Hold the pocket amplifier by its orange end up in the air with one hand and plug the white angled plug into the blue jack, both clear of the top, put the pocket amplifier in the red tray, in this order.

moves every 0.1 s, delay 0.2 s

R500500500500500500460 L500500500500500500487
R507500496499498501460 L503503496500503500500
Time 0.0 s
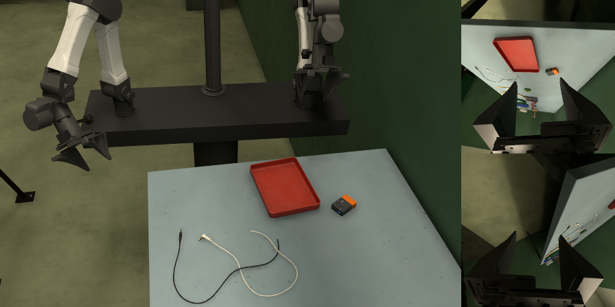C541 R407715488547572448587451510075 L559684523494587450595520523075

R518500489498495504460 L507507489499507499500
R531501481497491506474 L513511480499513498500
R541502475496489508500 L518514474499517497500
R547503471495487510500 L521516470498519496500
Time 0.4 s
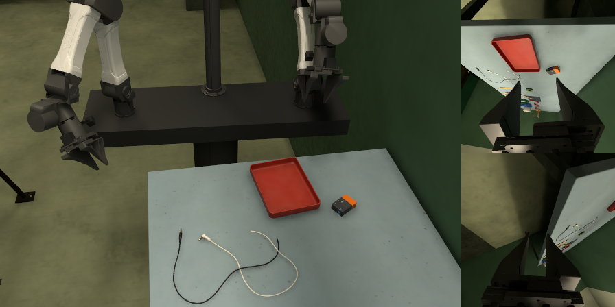C541 R414715484547572449588455517021 L562686519491586450597519514062

R548503469495487510500 L522518469499520496500
R548504470495486510500 L522518468499521497500
R548503471495486510500 L521517467498521497500
R548502472495486510500 L521516466497520497500
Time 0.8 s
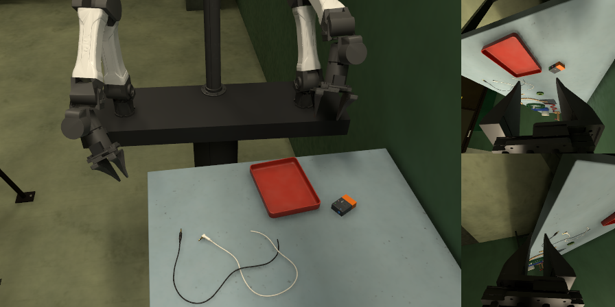C541 R432716472546575453588468535021 L570693507482586453598514487062

R548501471495486510500 L521516466498520496500
R548502471495486510500 L522517467498520496500
R548502471496486510500 L522518469498520497500
R547502473496486511500 L523518470498520497500
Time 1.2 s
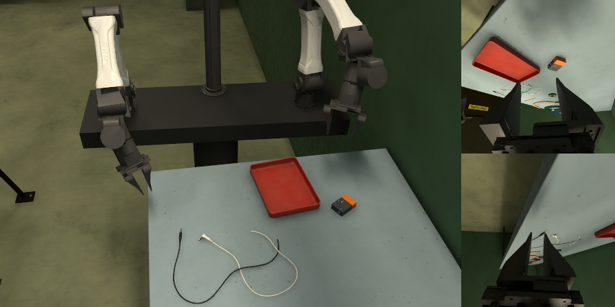C541 R451716460545577455583483553021 L578699494473586457591509460062

R547502473496486511500 L523518467498520497500
R547503474496486510500 L521518466498520497500
R547503475496486510500 L520519467498520497500
R544507478496487509500 L517522470499518497500
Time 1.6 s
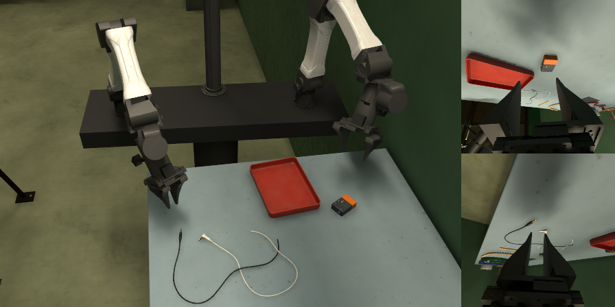C541 R469716449542580458573498568021 L587706482466587463577504437062

R537515481497490507500 L511527474499514497500
R525520485499494505500 L504527482500509499500
R515521489 L498523490
R507515495 L496514494
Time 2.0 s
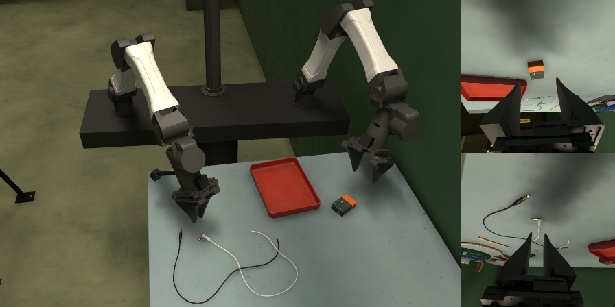C541 R484720440540582459563508577021 L591715472462587469563500423062

hold
R501502499
L499503500500500500500
hold
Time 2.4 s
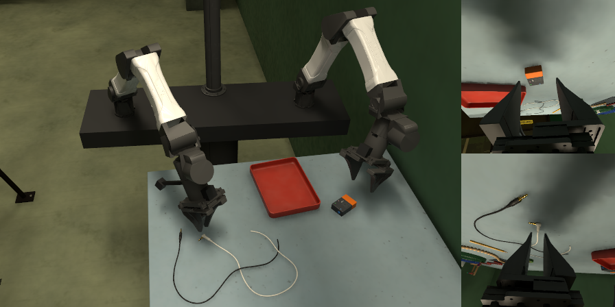C541 R485724439540583460563507578021 L591718471462587470562500422062

hold
R502505497500499500500 L495506499502499501500
R504510493499498499500 L488514498503498503500
R507512492499498498500 L484518497503498504500
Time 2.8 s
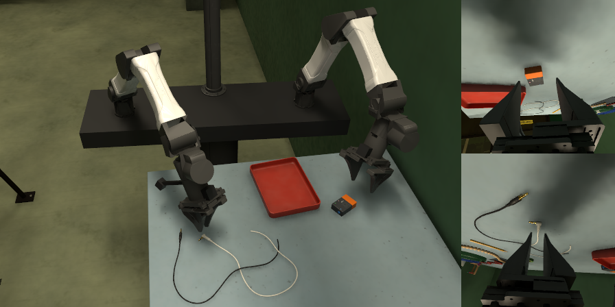C541 R485724438540583460563507578021 L590719471462587470563500422062

R506511494500498498500 L485519496503498504500
R506509495500498498500 L489517495
R505507495 L492517495
R503507495499500500500 L494516496501500500500
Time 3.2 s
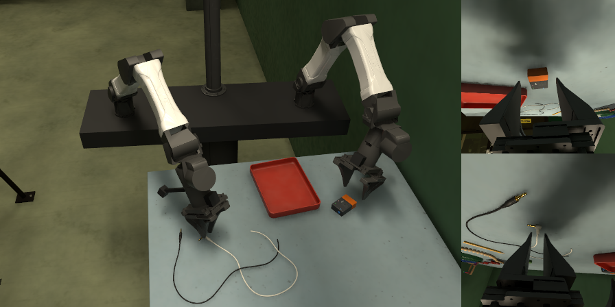C541 R488728436543581461561506579021 L585726469459587472565506424062

R501508494 L494516496
R500507495500501500500 L495513498
hold
hold
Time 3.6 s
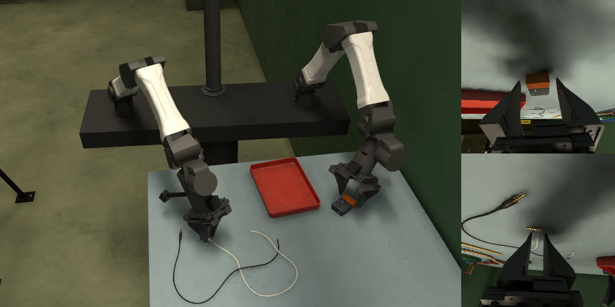C541 R489730435543581460561507579021 L583731467459587472565506424062

R500505500500500501479 L499503500500500500460
R500505500 L499503500500500500460
L499503501501500500460
L499502501501500500490
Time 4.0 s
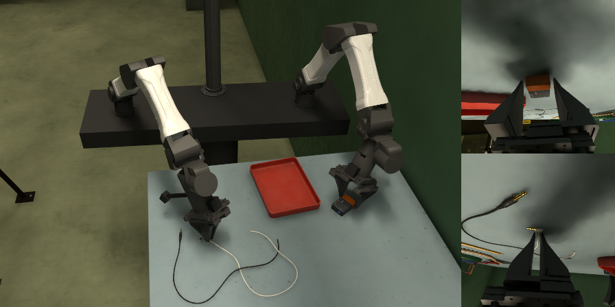C541 R489730435543581460561507579006 L583731467459587472565506424039

L499502501501500500490
L499502501501500500490
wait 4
R500493499 L499495501
R500482499501501500500 L499487502
R500473501503503498500 L497479501501499501500
R503468505506505496500 L494473499500499502500
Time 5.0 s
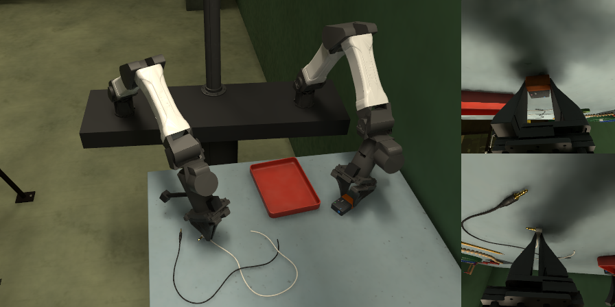C541 R489727434543581460561506579006 L583730468459587473565507424039

R504475505508508493500 L491471496499498504500
R504486505511511490500 L486472496500497505500
R503494505512512490500 L479479497501495508500
R503496504513513490500 L473486498502494510500
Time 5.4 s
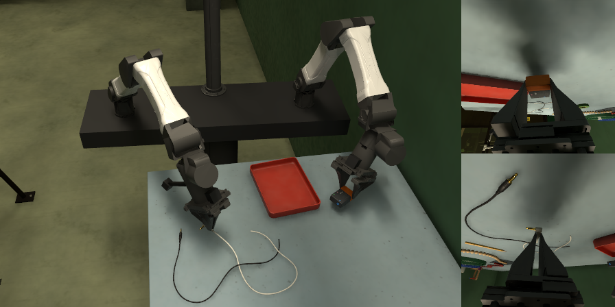C541 R490721437545583466568492572006 L579721468455586474566512426039

R504499505514513491500 L470490498502493512500
R503502507515512491500 L468491498503493512500
R503503508516512492500 L468491499503494512500
R502503508516512492500 L469491500502494512500
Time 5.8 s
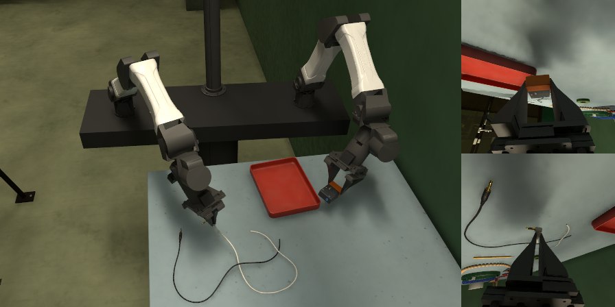C541 R492719439551582473577471557006 L569718468446580473570525433039

R503500506515512492500 L469492500502493512500
R502498506515512492500 L469492499502493512500
R503496504516512492500 L469491498502494512500
R502496504516512493500 L469489498502494512500
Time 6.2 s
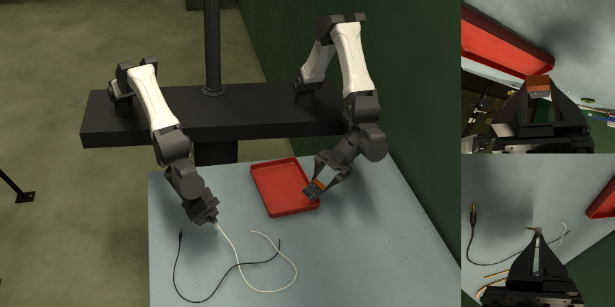C541 R493719442556581481581453536006 L557716468437572471571539441039

R502495504516512493500 L470489498503493512500
R502495505516512493500 L471490499503493512500
R502495504516512493500 L471490499502494512500
R502495503517512494500 L469490498502494512500
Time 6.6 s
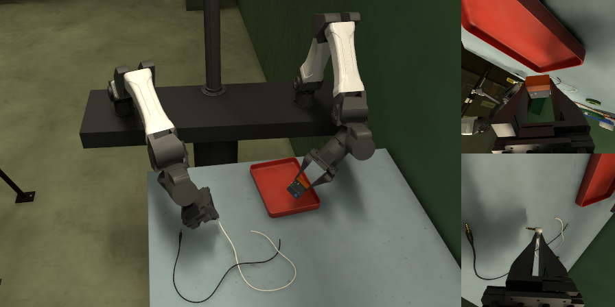C541 R494717444561578488579440512006 L546714468429563468569553451039

R502494502517512494500 L468490498502494512500
R502494501517512494500 L468490498502493512500
R501493501517512494500 L469490499503493513500
R501493500517512494500 L470490500502494513500
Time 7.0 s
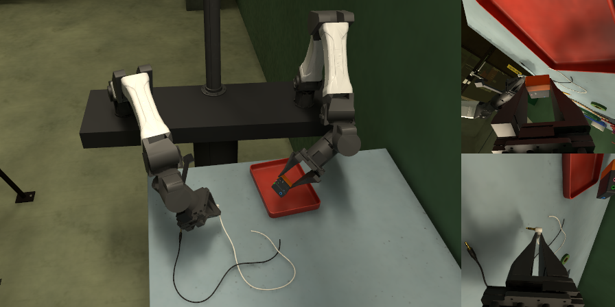C541 R494714445566575495574434485006 L534711468424554464565565460039

R500493499517511495500 L471490500502494512500
R500493499517511495500 L470489499502494512500
R499492499517511495500 L469488498502494512500
R498492499518511495500 L469487498502494512500
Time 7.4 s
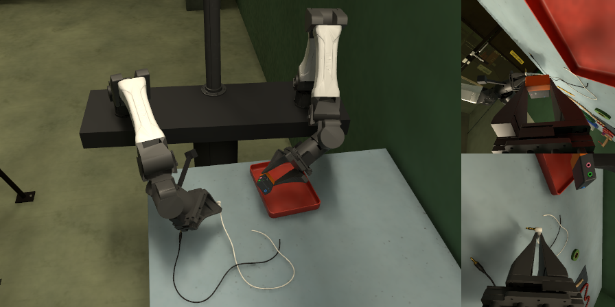C541 R495711444571571501565435459006 L523709468419543459556577469039

R498493498518511495500 L470488499502494512500
R498493497518511495500 L471490499502494512500
R498492496519510495500 L471493499503494512500
R498492495519510495500 L471494499503493512500
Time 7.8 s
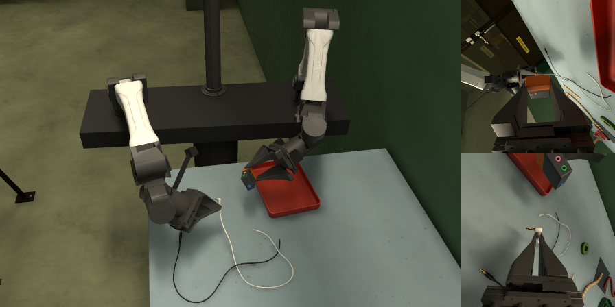C541 R494708444576565505553444436006 L511705468417532453546586477039

R498492494518510496500 L470494499503493511500
R498492495519510496500 L469494499503494511500
R498492494519510496500 L469492499502494512500
R497493493519510496500 L470492499502493512500
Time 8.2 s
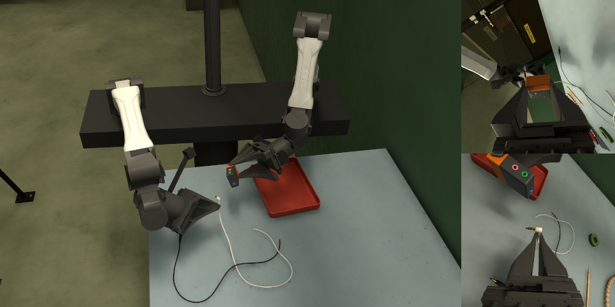C541 R493704442580559510540459418006 L500704467418522447534593486039

R496493493518509496500 L473492499502494511500
R495493494518509496500 L475493498502495510500
R495496502513506497500 L479494498501496509500
R495500511508504498500 L483493499500496507500
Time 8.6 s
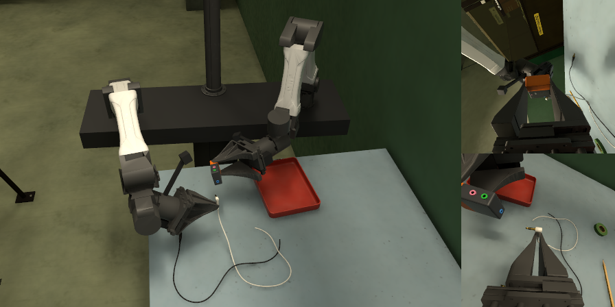C541 R492701439585551513527479406006 L489702467420513441521598493039

R496500511 L490493499
R498497505
hold
hold
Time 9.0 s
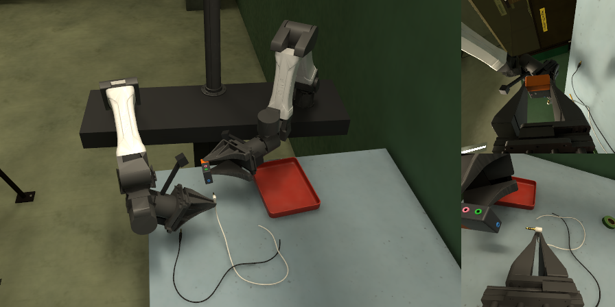C541 R491703443586550514524486404006 L485701467422510439516599495039

R497493503
R494491506499501499500
R493490508499502499500
R494491509
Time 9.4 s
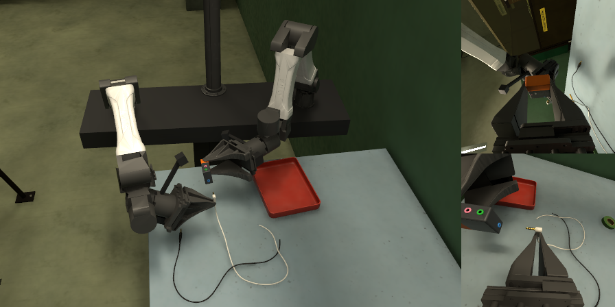C541 R490702444586550513524485404006 L485701467422510439516599495039

R497494513
R499498515499500499500
R498499510
hold
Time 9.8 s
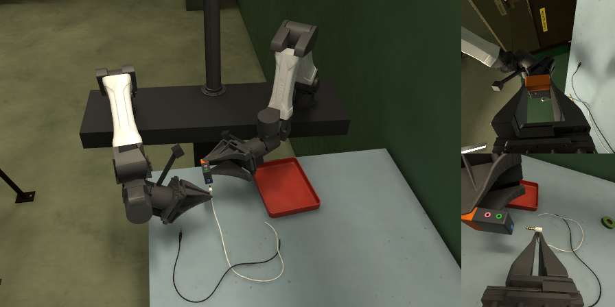C541 R489700449586549512522485404006 L485701467422510439516599495039

hold
hold
R501497502
R500497504
R500497506
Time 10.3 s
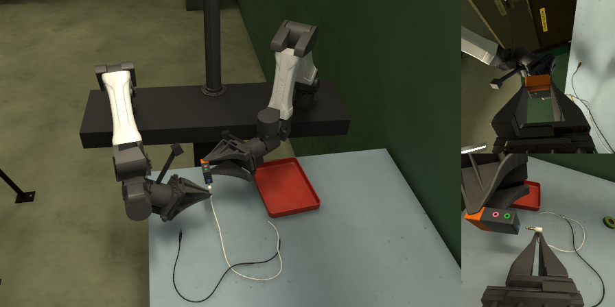C541 R489701450586549512522484404006 L485701467422510439516599495039

R501498507
R500498506
R500498505
R500497504
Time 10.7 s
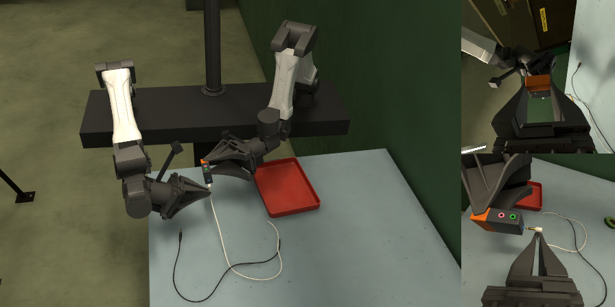C541 R488701452586549512522484404006 L485701467422510439516599495039

hold
hold
R502497503
hold
R501497503
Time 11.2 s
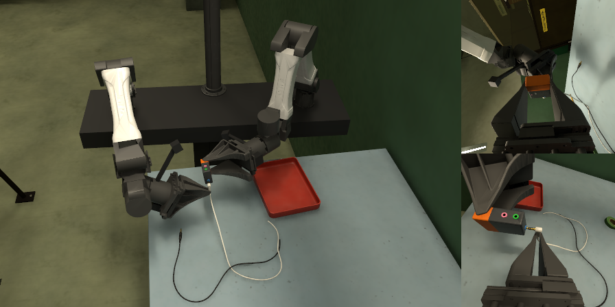C541 R488701452586549511522484404006 L485701467421510439516599495039

R501497504
hold
hold
hold
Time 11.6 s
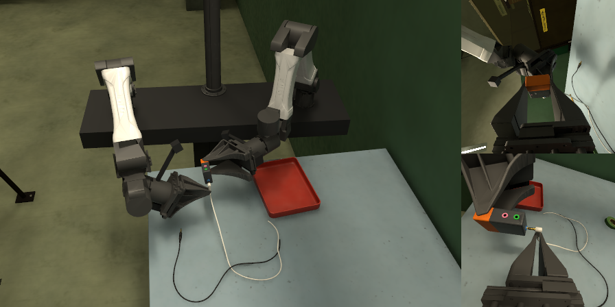C541 R488702453586549511522484404006 L485701467421510439516599495039

R501497505501499500500
R501497508502498501500 L500495496498499502500
R501499514503497501500 L504491489497495502500
R502500520505496500500 L509485481494491502500
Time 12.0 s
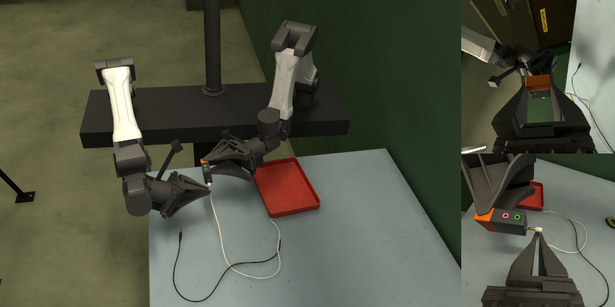C541 R488702453586550512522484404006 L485702467421510439516599496039

R504502526507495500500 L517479469492485503500
R506505532508494500500 L525473457490479503500
R507508538510492500500 L533467447487474504500
R508511545514491500500 L541462438485469504500
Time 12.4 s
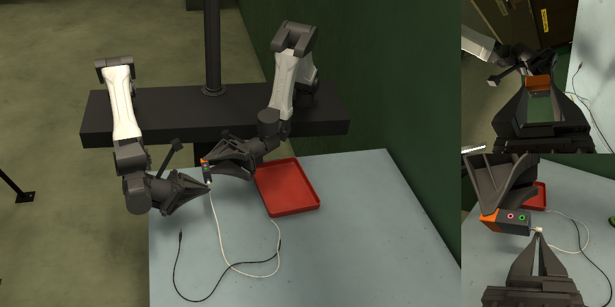C541 R488701455586550512523484404006 L486701466422509438515599495039

R509512552517490501500 L549455430483463505500
R509513557519489501500 L557450424482460506500
R509514558520489502500 L558449423481459506500
R509514557 L557451425
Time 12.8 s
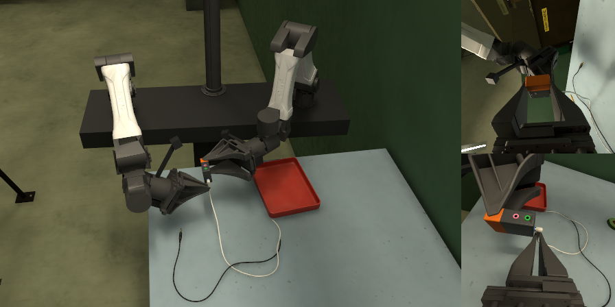C541 R488702457586549513523483404006 L486700465423508437514599495039

R508513551519490502500 L550456434483464505500
R507511544516491501500 L542461443485470504500
R507509537514492501500 L533468451487475503500
R507507531512493501500 L524474460489480502500
R506505524509495501500 L517480470491485501500
R505502516507496501500 L510485480494490501500
R504500510506497500500 L504490490496495500500
R502497504503499500500 L499495499498499500500
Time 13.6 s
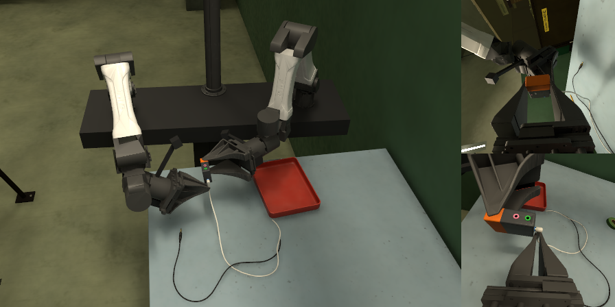C541 R487702456586550511522483404006 L485701467422509438514599496039

R502495499501500499500 L494499507499503500500
R502494495499501499500 L492502513500506499500
R502494494 L492502513501506499500
L493502513
L493503513501506500500
hold
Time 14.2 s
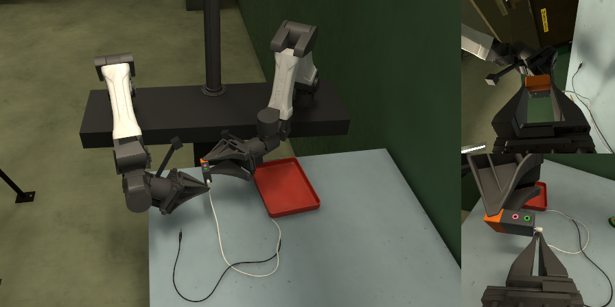C541 R487702455586550512522485404006 L484701468421510440515599496039

hold
R502495499500500499500 L496499506499502500500
R502497504501499499510 L500496499498500500500
R502498504 L500496498498499501500
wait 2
R501497506
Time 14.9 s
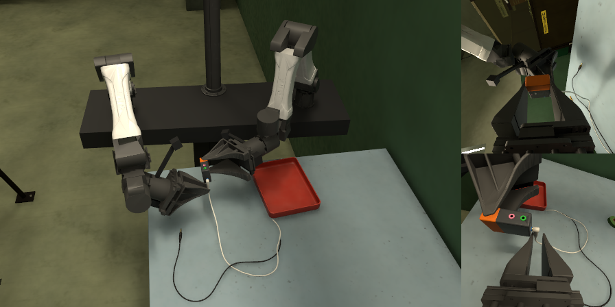C541 R487702455586550511522484404016 L484701468421510440515599496039

R496493504
R488488503 L501495497497499500500
R479481503 L506497499497500497500
R469475502501499499540 L513501500496502492500
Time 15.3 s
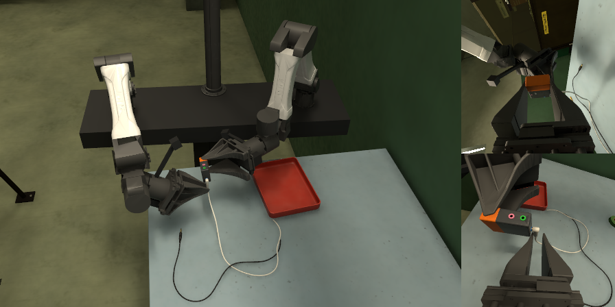C541 R485701456585551512523485404016 L484701468420509441515599495039

R465475510500500499540 L520502501495504488500
R466478521499500498540 L524502503493506486500
R468481529499500498531 L523500506493508485500
R469483530 L522500508493510485500
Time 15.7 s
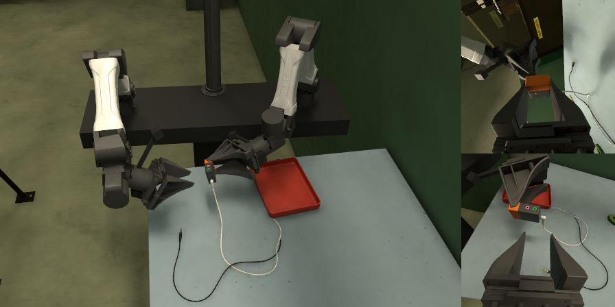C541 R472694460585550513523486404060 L491704470419519445529595490039

R473486526 L521500510493510484500
R480490520 L521500509493510484500
R489494511 L521499508492510485500
R495497505500500500500 L521499507492510485500
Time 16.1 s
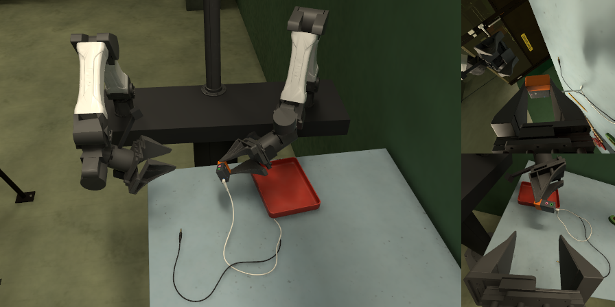C541 R462689470586550513523486404075 L499707474418535454548585479039

L521499507493510485500
L521498507493511485500
L522499507493511485500
L522500508493510485500
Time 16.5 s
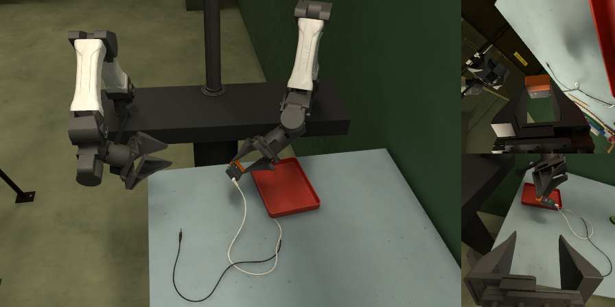C541 R461688471586549514523486404075 L508709478422550462562571465039

L523501508493510485500
L524501507493510484500
L524501507493510484500
L523500507493510484500
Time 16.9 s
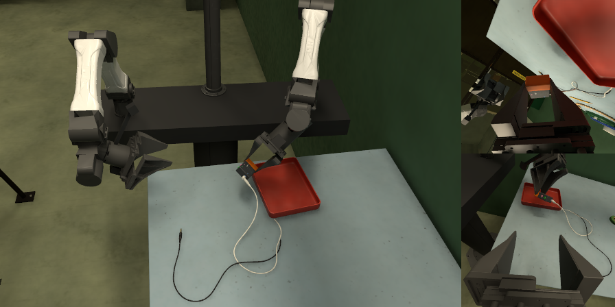C541 R461688471586549514523486404075 L518712482430564469570553452039

L522500506493510484500
L522500505493510484500
L524501504493509485500
L525502504493509485500
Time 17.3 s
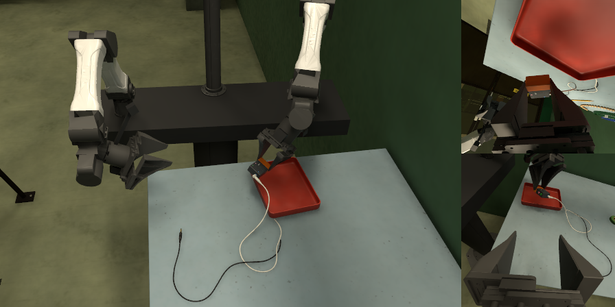C541 R461688471586549514523486404075 L527713486442577473572532438039

L525502505493510484500
L524505507494510484500
L520515505495507487500
L513525503497505492500
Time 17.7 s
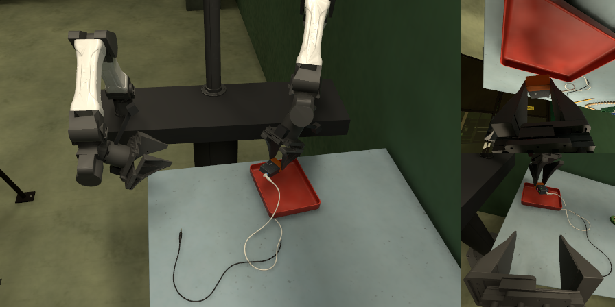C541 R461688471586549514523486404075 L536715488456586473568512427039

L507530502498503496500
L502530501
L500524500
L500517498
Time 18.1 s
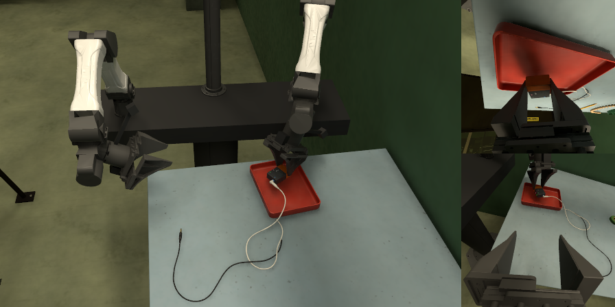C541 R461688471586549514523486404075 L540726490462588473565505424039

L499511498499500500500
L499507499
L500505500
hold
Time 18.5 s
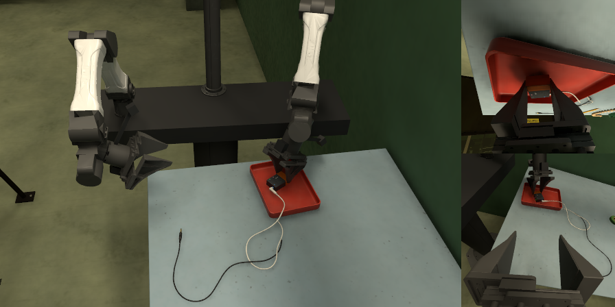C541 R461688471586549514523486404075 L540731489462588472565504424039

hold
L500503502501500500519
L501500501
L500499501
L500497500500501499517
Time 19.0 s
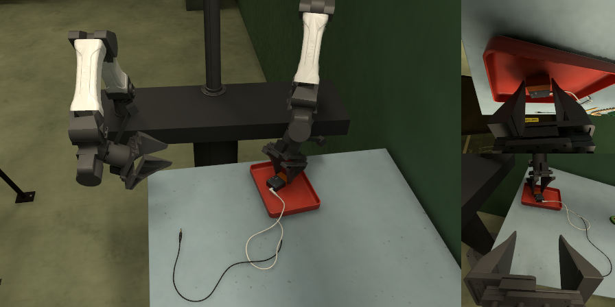C541 R461688471586549514523486404075 L540731489462588471565504424058

L502492501
L507484502
L509473504
L512465506
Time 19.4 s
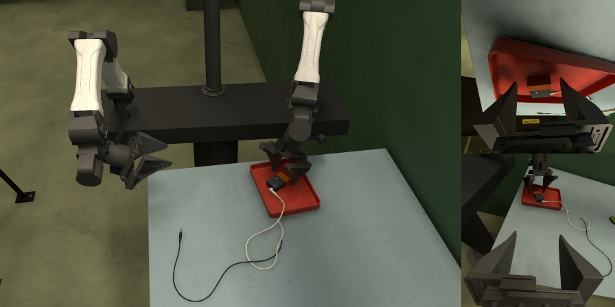C541 R461688471586549514523486404075 L541728490462588472565504424075

L513460508
L512461510
L510468510
L507477508
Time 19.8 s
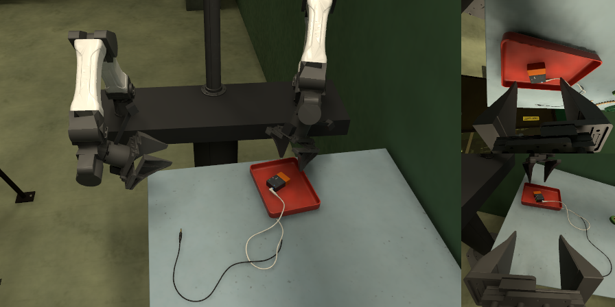C541 R461688471586549514523486404075 L546714493462588472565503424075

L504487504
L501493501500500501500
L500497500
hold
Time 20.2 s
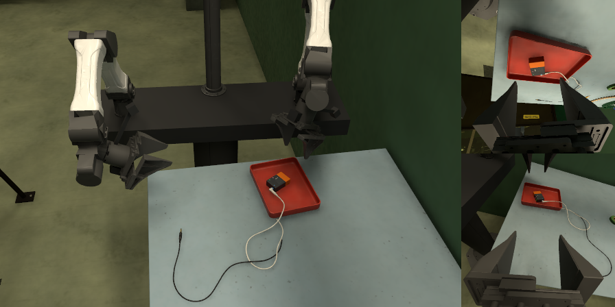C541 R461688471586549514523486404075 L548709495462588472565504424075

hold
hold
hold
hold
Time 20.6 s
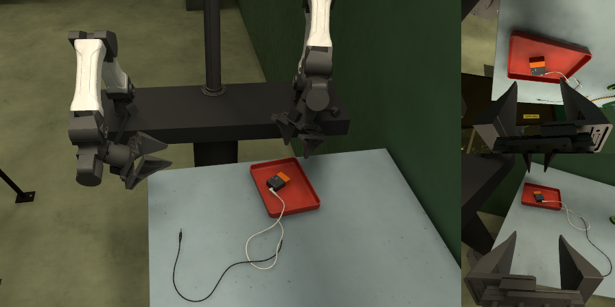C541 R461688471586549514523486404075 L548709495462588472565504424075

hold
hold
hold
hold
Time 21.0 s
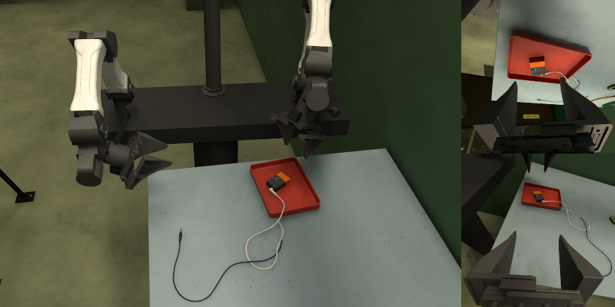C541 R461688471586549514523486404075 L548709495462588472565504424075

done
